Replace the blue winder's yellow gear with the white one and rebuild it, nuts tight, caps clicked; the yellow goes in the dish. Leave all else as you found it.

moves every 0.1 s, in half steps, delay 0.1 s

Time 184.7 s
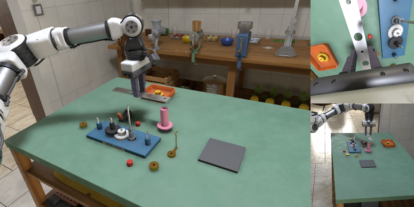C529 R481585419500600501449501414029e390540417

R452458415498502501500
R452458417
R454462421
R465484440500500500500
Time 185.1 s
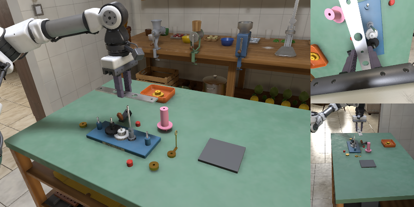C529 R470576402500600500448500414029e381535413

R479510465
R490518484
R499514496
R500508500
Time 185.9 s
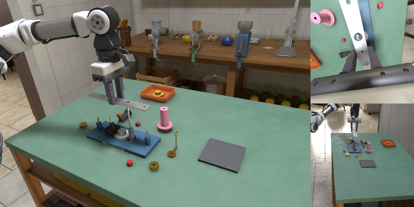C529 R467579397500600500448500414029e379536413

hold
hold
R501518502
R503540501
R502558499
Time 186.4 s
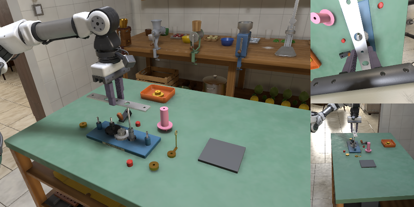C529 R467582397500600500448500414029e379537413

R502564499
R500558500
R500544500
R500528500
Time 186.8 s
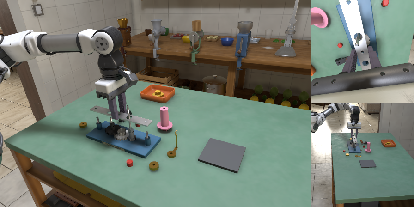C529 R468594397500600500448500414029e378542415

R500514500
R500506500
R500506500
hold
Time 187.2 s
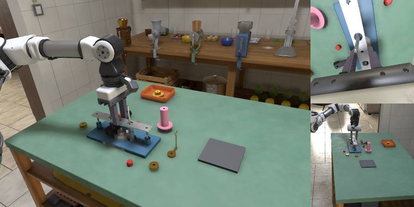C529 R468598397500600500448500414029e378543416

R500504500
hold
hold
hold
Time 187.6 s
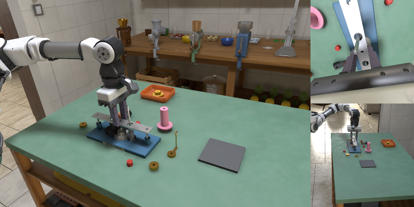C529 R468598397500600500448500414029e378543416

R499498498
R499500498
hold
R500504500
R500512500
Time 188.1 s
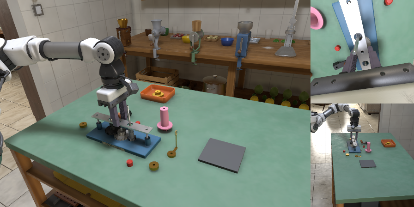C529 R468598397500600500448500414029e378543416

R500518500
R500512500
hold
hold
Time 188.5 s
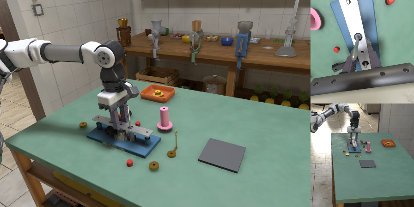C529 R468601397500600500448500414029e378545416

R500508500
R500518500
R500520500
R500518500
hold
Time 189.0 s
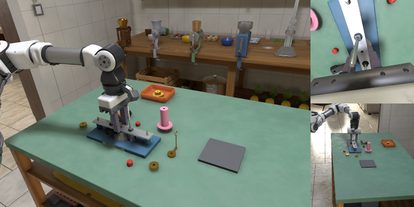C529 R468604397500600500448500414029e378546417

hold
hold
R500502500500500500512
hold
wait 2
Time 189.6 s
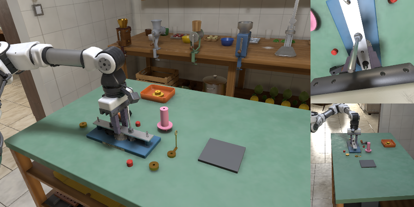C529 R467605397500600500448500414033e378546417

hold
hold
R502486499500498500500
R503462497500496500500
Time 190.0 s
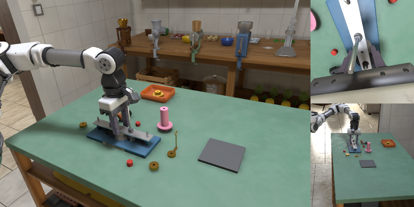C529 R468605397500600500449500414041e378546417

R521450487500476500500
R552456472500440500500e561482506
R576470457500412500500e591496513
R587482451500400500500e603494509
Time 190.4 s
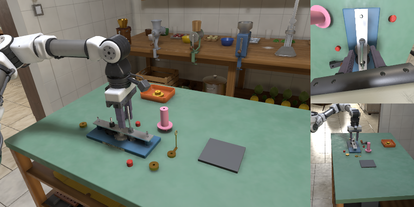C529 R477596391500600500484500401041e390542417

R586486449502396499500e607496503
R588486449501396497500e604490494
R588488449499396498500e604500490
R588490449499396498500e602496482
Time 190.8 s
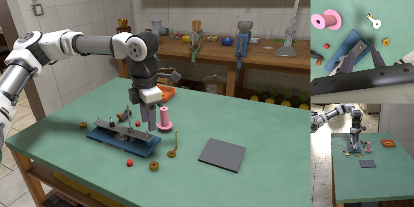C529 R495593380500600500556500417041e412541416

R572504458500414500500e584510486
R544522474502446499500e553522494
R520530489501474497500e524526502
Re505510502
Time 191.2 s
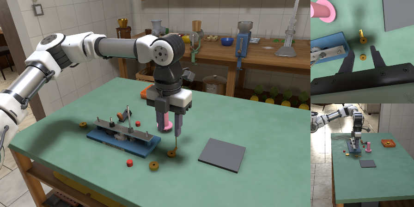C529 R506596374500600500586500449041e425544415

hold
R500500500500500500500
hold
R500512500500500500493
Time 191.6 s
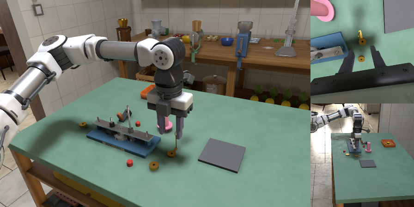C529 R506597374500600501586500450041e425544415

R500534500
R503558501498498501500
R503570501500496500500
R502566499
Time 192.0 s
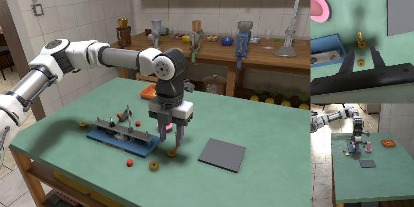C529 R507607374500600500587500451034e426548416

R500550500
R500530500
R500514500
hold
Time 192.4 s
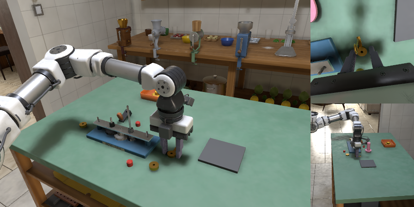C529 R507615374500600500587500451034e426552417

hold
hold
R500498500500500500465
hold
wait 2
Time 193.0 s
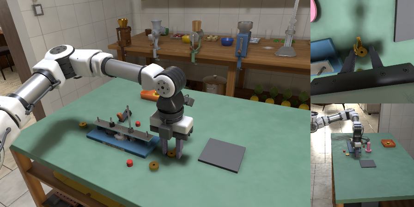C529 R507614374500600500587500451032e426552417

hold
hold
R497488503
R493464504
